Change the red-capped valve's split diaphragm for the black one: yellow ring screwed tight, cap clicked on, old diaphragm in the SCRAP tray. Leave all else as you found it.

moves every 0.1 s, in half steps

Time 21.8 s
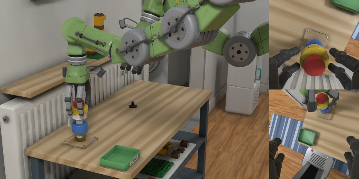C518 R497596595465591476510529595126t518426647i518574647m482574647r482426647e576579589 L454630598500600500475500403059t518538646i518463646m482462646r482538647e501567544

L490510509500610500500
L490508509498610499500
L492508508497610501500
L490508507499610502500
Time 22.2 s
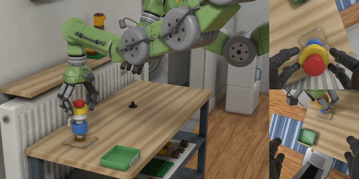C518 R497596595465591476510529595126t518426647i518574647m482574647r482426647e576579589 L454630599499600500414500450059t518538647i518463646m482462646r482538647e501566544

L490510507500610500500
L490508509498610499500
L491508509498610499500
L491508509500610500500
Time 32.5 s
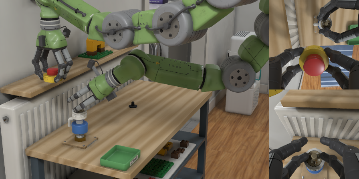C518 R452625599423558526532500595024t518480647i518520647m482520646r482480647e573596582 L436600587500600500587500451037t519526645i518473645m482472645r482527645e489556542

Li502556461m502556460r502444460
Li502556461m502556460r502444460
Rm500498500r500502500 Li502556461m502556460r502444460
Rm500480494r500521494 Li502556461m502556460r502444460
Rm500480494 Li502556461m502556460r502444460
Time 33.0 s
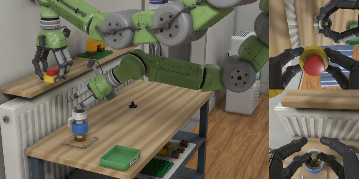C518 R452625599423558526532500595024t518480647i518520647m482512645r482488645e573596582 L436600587500600500587500451037t519526645i518473645m482472645r482527645e489556542

Li502556461m502556460r502444460
Rm500480492r500522490 Li502556461m502556460r502444460
Rm500479491r500522489 Li502556461m502556460r502444460
Rm500479490 Li502556461m502556460r502444460
Li503556461m502556460r502444460
Li503556461m503556460r502444460
Li503556461m503556460r503444460
Li503556461m503556460r503444460
Li503556461m503556460r503444460
Li503556461m503556460r503444460
Li503556461m503556460r503444460
R497502501 Li503556461m503556460r503444460
R497496501 Li503556461m503556460r503444460
R498486499 Li503556461m503556460r503444460
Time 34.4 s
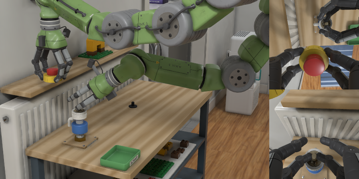C518 R452624599423558526532500595024t518480647i518520647m482511645r482489646e573596582 L436600587500600500587500451037t519526645i518473645m482472645r482527645e489556542

R500474496 Li503556461m503556460r503444460
R504468491 Li503556461m503556460r503444460
R509482489 Li503556461m503556460r503444460
R505490494 Li503556461m503556460r503444460
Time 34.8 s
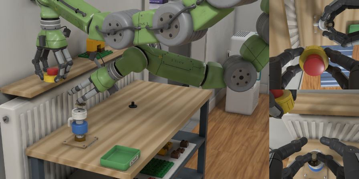C518 R454618597422557526532500595024t518480647i518520647m482511645r482489646e574596582 L437600587500600500587500451037t519526645i518473645m482472645r482527645e489556542

R501500498 Li503556461m503556460r503444460
Li503556461m503556460r503444460
Li503556461m503556460r503444460
Li503556461m503556460r503444460
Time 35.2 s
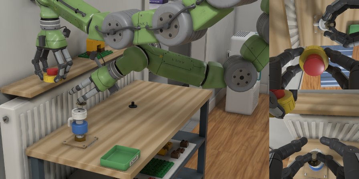C518 R454618597423558526532500595024t518480647i518520647m482511645r482489646e574596582 L436600587500600500587500451037t519526645i518473645m482472645r482527645e489556542

R502506495501498498500 Li503556461m503556460r503444460
R513508486501494498500 Li503556461m503556460r503444460
R530512467499490497500 Li503556461m503556460r503444460
R551516448499486497500 Li503556461m503556460r503444460
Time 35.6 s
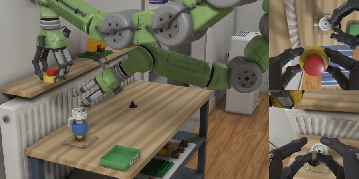C518 R459619592422559522528500596024t518480647i518520647m482511645r482489646e578596581 L436600587500600500587500451037t519526645i518473645m482472645r482527645e489556542

R564528434499482497500 Li503556461m503556460r503444460
R567544427499480497500 Li503556461m503556460r503444460
R565558428500480496500 Li503556461m503556460r503444460
R561570431500480496500 Lt498460478i503556461m503556460r503444460
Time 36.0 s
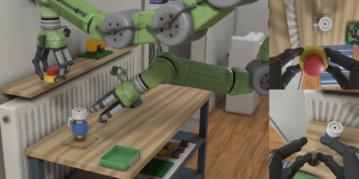C518 R474627576421561512514499599024t518480647i518520647m482511645r482489646e593598581 L437599587500600500587500451037t519526645i518473645m482472645r482527645e489556542

R557576436499482497500 Li503556461m503556460r503444460
R554580437499484497500 Li503556461m503556460r503444460
R542582451499486497500 Li503556461m503557460r503444460
R523586473 Li503556461m503557460r503444460
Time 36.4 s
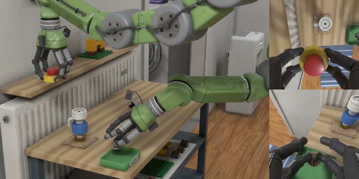C518 R484643564421562504504499600024t518480647i518520647m482511645r482489646e603599584 L437600587500600500587500451037t518526645i518473645m482472645r482527645e489555542

R506572492 Li503556461m503557460r503444460
R498550499 Li503556461m503557460r503444460
R497528503 Li503556461m503557460r503444460
Li503556461m503557460r503444460
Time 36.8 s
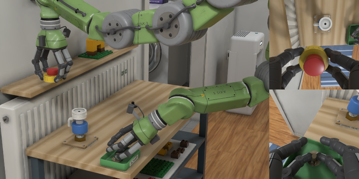C518 R485651564421562503504500600024t518480647i518520647m482511645r482489646e603600584 L436600587500600500587500451037t518526645i518473645m482472645r482527645e489556542

Li503556461m503557459r503444460
Li503556461m503557459r503444460
Rm500480491r500521490 Li503556461m503557459r503444460
Rm500490496r500510496 Li503556461m503557460r503444460
Rm500499500r500500501 Li503556461m503557460r503444460
Rt500499500i500501500m500501500r500499500 Li503556461m503557459r503444460
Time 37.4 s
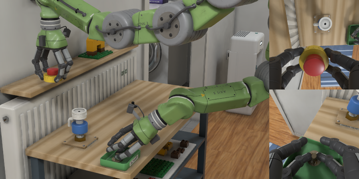C518 R485651564421562503504500600024t518480647i518520647m482512646r482487646e603600584 L436600587500600500587500451037t518526645i518473645m482472645r482527645e489556542

Rt500498500i500502500m500502500r500499500 Li503556461m503557459r503444460
Rt500497500i500503500m500502500r500499499 Li503556461m503557459r503444460
Rt500496500i500504500m500503500r500497499 Li503556461m503557459r503444460
Rt500498500i500502500 Li503556461m503557459r503444460
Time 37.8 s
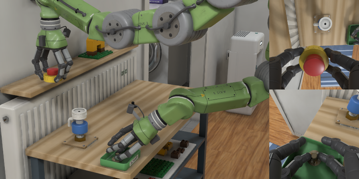C518 R485652564421562503504500600031t518476647i518523647m482514646r482485646e603600584 L436600587500600500587500451037t518526645i518473645m482472645r482527645e489556542

Rt500501500i500501500m500505500r500495500 Li503556461m503557459r503444460
Ri500499500m500507501r500494501 Li503556461m503557459r503444460
Rr500494501 Li503556461m503557459r503444460
R497498501 Li503556461m503557459r503444460
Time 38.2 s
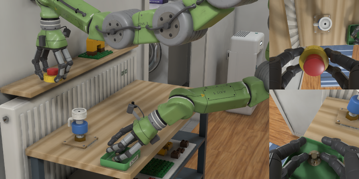C518 R485652564421562503504500600030t518478647i518523647m482520646r482480646e603600584 L436600587500600500587500451037t518526645i518473645m482472645r482527645e489556542

R497486501m500502500 Li503556461m503557459r503444460
R497462507 Li503556461m503557459r503444460
R497440516500502500500m500501500 Li503556461m503557459r503444460
R501446542500510500500 Li503556461m503557459r503444460
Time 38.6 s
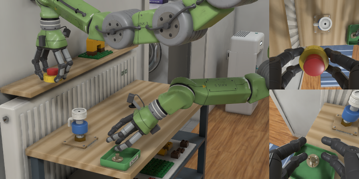C518 R485642566421561504505500600029t518478647i518522647m482522647r482478646e604599584 L436600587500600500587500451037t518526645i518473645m482472645r482527645e489556542

R506470575500518500500 Li503556461m503557459r503444460
R508494600500524500500 Li503556461m503557459r503444460
R509508607502528501500 Li503556461m503557459r503444460
R509510607502528501500 Li503556461m503557459r503444459
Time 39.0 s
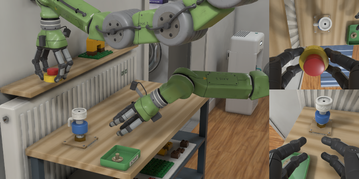C518 R487639586423561517522500598029t518478647i518522647m482522647r482478646e608598583 L437600587500600500587500451037t518526645i518473645m482472645r482527645e489556542

R511512608502528501500 Li503556461m503557459r503444459
R511512608502528501500 Li503556461m503557459r503444460
R509512607502526501500 Li503556461m503557459r503444460
R509512607502528501500 Li503556461m503557459r503444460
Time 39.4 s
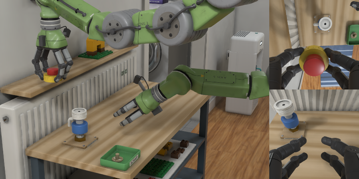C518 R490641609427560531539500592029t518478647i518522647m482522647r482478646e608598580 L436600587500600500587500451037t518526645i518473645m482472645r482527645e489556542

R508512609503528499500 Li503556461m503557459r503444460
R509512607503528499500 Li503556461m503557459r503444460
R510510610502528501500 Li503556461m503557459r503444460
R510512610502528501500 Li503556461m503557459r503444460
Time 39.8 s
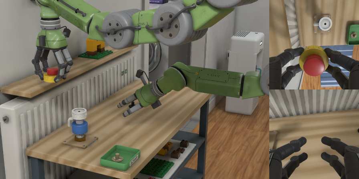C518 R493642631434560545557500582029t518478647i518522647m482522647r482478646e603599578 L436600587500600500587500451037t518526645i518473645m482472645r482527645e489556542

R509512607502528501500 Lt499460479i503556461m503557459r503444460
R507512606502528501500 Li503556461m503557459r503444460
R508510609503528499500 Li503556461m503557459r503444460
R508510609503528499500 Li503556461m503556459r503444460
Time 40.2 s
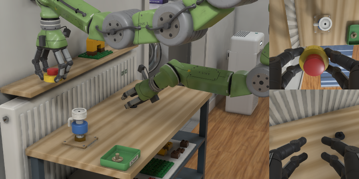C518 R496643654444559558571500570029t518478647i518522647m482522647r482478646e595600581 L436600587500600500587500451037t519526645i518473645m482472645r482527645e489556542

R507512606502528501500 Li503556461m503556459r503444460
R507512602502526501500 Li503556461m503556459r503444460
R506510595502524501500 Li503556461m503556459r503444460
R503510576502520501500 Li503556461m503556459r503444460
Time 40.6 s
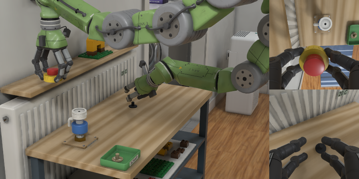C518 R498644672453558566581500558029t518478647i518522647m482522647r482478646e585599588 L436600587500600500587500451037t519526645i518473645m482472645r482527645e489556542

R501510553501514498500 Li503556461m503556459r503444460
R499508528 Li503556461m503556459r503444460
R497504512500502500500 Li503556461m503556459r503444460
Li503556461m503556459r503444460
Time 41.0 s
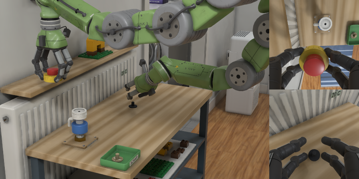C518 R499644680457558569585500553029t518478647i518522647m482522647r482478646e582599591 L436600587500600500587500451037t519526645i518473645m482472645r482527645e489556542

Li503556461m503556459r503444460
R496506500 Li503556461m503556459r503444460
R492510503 Li503556461m503556459r503444460
R490516507 Li503556461m503556459r503444460
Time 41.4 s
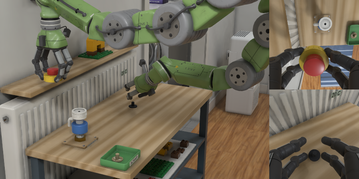C518 R499644680457558569585500553029t518478647i518522647m482522647r482478646e582599592 L436600587500600500587500451037t519526645i518473645m482472645r482527645e489556542

R487528514 Li503556461m503556459r503444460
R485540519 Li503556461m503556459r503444460
R486542518500502500500 Li503556461m503556459r503444460
R491534511 Li503556461m503556459r503444460
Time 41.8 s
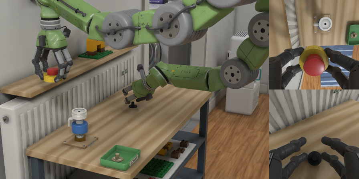C518 R497651683457558569585500552029t518478647i518522647m482522647r482478646e578598595 L436600587500600500587500451037t519526645i518473645m482472645r482527645e489556542

R493522506 Li503556461m503556459r503444460
R495514502 Li503556461m503556459r503444460
Li504556461m503556459r503444460
Li504556461m503556459r503444460
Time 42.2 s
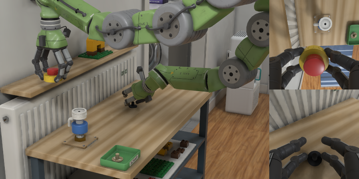C518 R497652683457558569585500552029t518478647i518522647m482522647r482478646e577598595 L437600587500600500587500451037t519526645i518473645m482472645r482527645e489556542

Rm500499500r500501500 Li504556461m503556459r503444460
Rm500481496r500519496 Li504556461m503556459r503444460
Rm500480495r500520495 Li504556461m503556459r503444460
Rm500480494r500520494 Li504556461m503556459r503444460
Rm500481492r500518493 Li504556461m503556459r503444460
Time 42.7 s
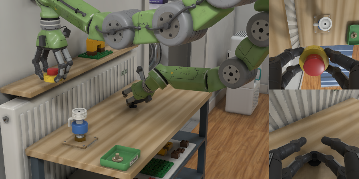C518 R496652683457558569585500552029t518478647i518522647m482512645r482488645e577598595 L436600587500600500587500451037t519526645i518473645m482472645r482527645e489556542

Rm500478490r500521490 Li504556461m503556459r503444460
Rm500479490 Li504556461m503556459r503444460
Li504556461m503556459r503444460
Li504556461m503556459r504444460
Li504556461m503556459r504444460
Li504556461m503556459r504444460
Li504556461m503556459r504444460
Li504556461m504556459r504444460
Li504556461m504556459r504444460
R496498500 Li504556461m504556459r504444460
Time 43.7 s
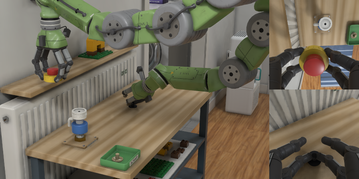C518 R497652683457558569585500552029t518478647i518522647m482511645r482489645e577598595 L436600587500600500587500451037t519526645i518473645m482472645r482527645e489556542

R496486500 Li504556461m504556459r504444460
R489466486500496500500 Li504556461m504556459r504444460
R476450465500492500500 Li504556461m504556459r504444460
R466440443500486500500 Li504556461m504556459r504444460
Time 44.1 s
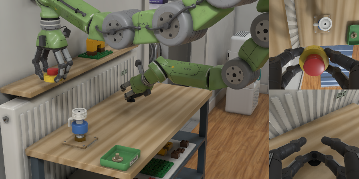C518 R495645680455558568584500555029t518478647i518522647m482511645r482489645e579598593 L436600587500600500587500451037t519526645i518473645m482472645r482527645e489556542

R457442428500482500500 Li504556461m504556459r504444460
R454444421501480498500 Li504556461m504556459r504444460
R452444417500480500500 Li504556461m504556459r504444460
R452444417500480500500 Li504556461m504556459r504444460
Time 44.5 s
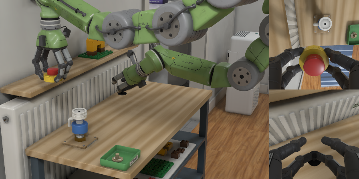C518 R485630661446558561575500567029t518478647i518522647m482511645r482489645e582598589 L436600587500600500587500451037t519526645i518473645m482472645r482527645e489556542

R453444420500480500500 Li504556461m504556459r504444460
R452450417500478500500 Li504556461m504556459r504444460
R451460413500478500500 Li504556461m504556459r504444460
R449474407500476500500 Li504556461m504556459r504444460
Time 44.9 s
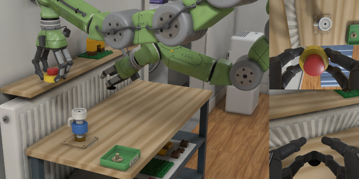C518 R476619643437558552564499577029t518478647i518522647m482511645r482489645e582596586 L436600587500600500587500451037t519526645i518473645m482472645r482527645e489556542

R449488403498474499500 Li504556461m504556459r504444460
R449498403498474499500 Li504556461m504556459r504444460
R447502402500474500500 Li504556461m504556459r504444460
R448504400500474500500 Li504556461m504556459r504444460
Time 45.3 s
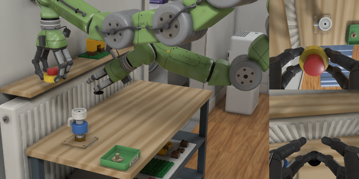C518 R467618624430558542551499586029t518478647i518522647m482511645r482489645e580596585 L436600587500600500587500451037t519526645i518473645m482472645r482527645e489556542

R450504401497472501500 Li504556461m504556459r504444460
R450506406497474501500 Li504556461m504556459r504444460
R451512413500478500500 Li504556461m504556459r504444460
R459518434500486500500 Li504556461m504556459r504444460
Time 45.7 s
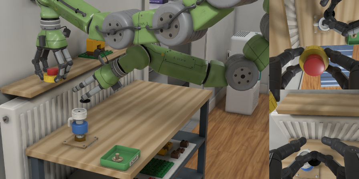C518 R456618602423558528534499594029t518478647i518522647m482511645r482489645e576595583 L436600587500600500587500451037t519526645i518473645m482472645r482527645e489556542

R472522459 Li504556461m504556459r504444460
R482520481 Li504556461m504556459r504444460
R490512493500498500500 Li504556461m504556459r504444460
Li504556461m504556459r504444460
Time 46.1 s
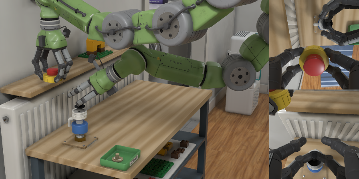C518 R453621598423558527532499595029t518478647i518522647m482511645r482489645e573595582 L436600587500600500587500451037t519526645i518473645m482472645r482527645e489556542

Li504556461m504556459r504444460
Li504556461m504556459r504444460
Li504556461m504556459r504444460
Li504556461m504556459r504444460
R494510504 Li504556461m504556459r504444460
R491516505 Li504556461m504556459r504444460
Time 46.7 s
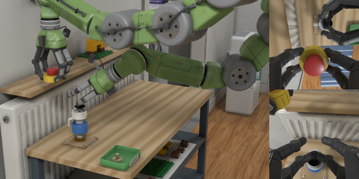C518 R453621598423558527532499595029t518478647i518522647m482511645r482489645e573595582 L436600587500600500587500451037t519526645i518473645m482472645r482527645e489556542

R491518505 Li504556461m504556459r504444460
R495516502 Li504556461m504556459r504444460
R497516501 Li504556461m504556459r504444460
R497516501 Li504556461m504556459r504444460
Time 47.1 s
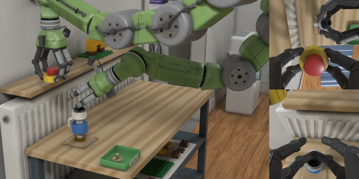C518 R452623599423558527532499595029t518478647i518522647m482511645r482489645e573595582 L436600587500600500587500451037t519526645i518473645m482472645r482527645e489556542

R496516500 Li504556461m504556459r504444460
R496516500 Li504556461m504556459r504444460
R497520501 Li504556461m504556459r504444460
R497522501 Li504556461m504556459r504444460
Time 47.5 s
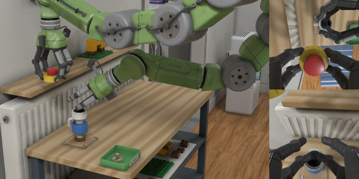C518 R452625599423558527532499595029t518478647i518522647m482511645r482489645e573596582 L436600587500600500587500451037t519526645i518473645m482472645r482527645e489556542

Li504556461m504556459r504444460
Li504556461m504556459r504444460
Li504556461m504556459r504444460
Li504556461m504556459r504444460
Rm500485494r500515494 Li504556461m504556459r504444460
R497514501m500495499r500504499 Li504556461m504556459r504444460
R497512501t500499500i500501500m500501500r500499500 Li504556461m504556459r504444460
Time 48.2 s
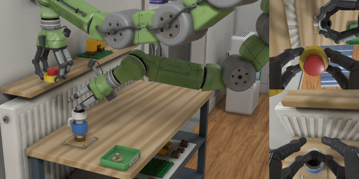C518 R452625599423557527532499595029t518478647i518522647m482511646r482489645e573596582 L437600587500600500587500451037t519526645i518473645m482472645r482527645e489556542

Rt500498500i500502500m500501500r500499500 Li504556461m504556459r504444460
R497508503t500497500i500503500m500502500r500498500 Li504556461m504556459r504444460
R497502503t500497500i500503500m500502500r500498500 Li504556461m504556459r504444460
R497498501t500494500i500506500m500509500r500491500 Li504556461m504556459r504444460
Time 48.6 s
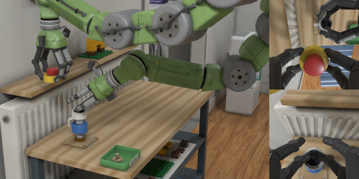C518 R453625599423558527532499595035t518474647i518525647m482514646r482485646e573596582 L436600587500600500587500451037t519526645i518473645m482472645r482527645e489556542

R498488499t500496500i500504500m500513500r500485500 Li504556461m504556459r504444460
R506478501t500499500i500502500m500512501r500488501 Li504556461m504556459r504444460
R531474514498504499500i500499500r500493501 Li504556461m504556459r504444460
R555476529498510499500i500499500 L491510509i504556461m504556459r504444460
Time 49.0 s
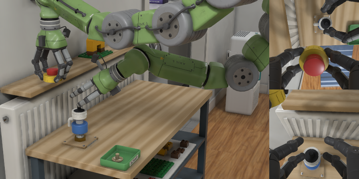C518 R456621600423558527533500594041t518472647i518528647m482526646r482473646e576596582 L436600587500600500587500451037t519526645i518473645m482472645r482527645e489556542

R578486541499514497500 L500516515i504556461m504556459r504444460
R589494551499516497500m500501500 L512528523i504556461m504556459r504444460
R594498555497516497500 L531546534i504556461m504556459r504444460
R592500554497518497500 L547562543i504556461m504556459r504444460
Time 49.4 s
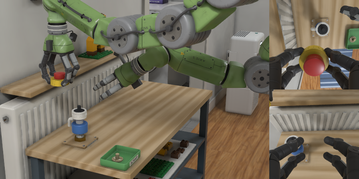C518 R474618609427560534542501591040t518472647i518528647m482527647r482473647e590596582 L441604590500600500587500451037t519526645i518473645m482472645r482527645e492559543

R585500549500516496500 L555574549i504556461m504556459r504444460
R575502542500514496500 L553582548i504556461m504556459r504444460
R552502532501512498500 L535586535500500500500i504556461m504556459r504444460
R530504520501508498500 L513582521i504556461m504556459r504444460
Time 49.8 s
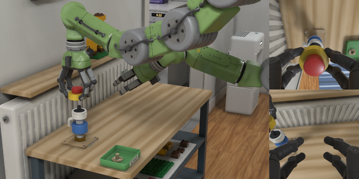C518 R490617618432561540551501586040t518472647i518528647m482527647r482473647e602596580 L453618598500600500587500451037t519526645i518473645m482472645r482527645e500567545

R511504509 L498568510i504556461m504556459r504444460
L490548507i504556461m504556459r504444460
L489528506i504556461m504556459r504444460
L490514507i504556461m504556459r504444460
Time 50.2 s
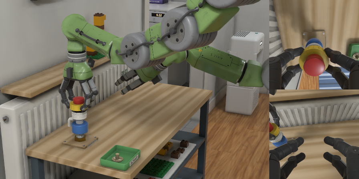C518 R492617619433562541552500585040t518472647i518528647m482527647r482473647e603595579 L454627598500600500587500451037t519526645i518473645m482472645r482527645e501570544

Li504556461m504556459r504444460
Li504556461m504556459r504444460
Li504556461m504556459r504444460
L490512507i504556461m504556459r504444460
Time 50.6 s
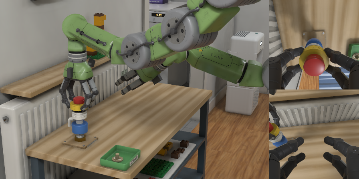C518 R492617619433562541552500585040t518472647i518528647m482527647r482473647e603595579 L454627598500600500587500451037t519526645i518473645m482472645r482527645e501570544

L490516509i504556461m504556459r504444460
L490518507i504556461m504556459r504444460
L490518507i504556461m504556459r504444460
L490516507i504556461m504556459r504444460
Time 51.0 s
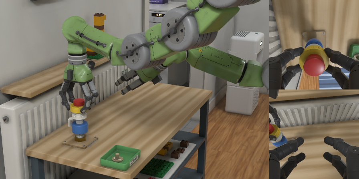C518 R492617619433562541552500585040t518472647i518528647m482527647r482473647e603595580 L454629598500600500587500451037t519526645i518473645m482472645r482527645e501570544

L491514509500508500500i504556461m504556459r504444460
L491512509499532502500i504556461m504556459r504444460
L490512507499558502500i504556461m504556459r504444460
L490508507500584500500i504556461m504556459r504444460
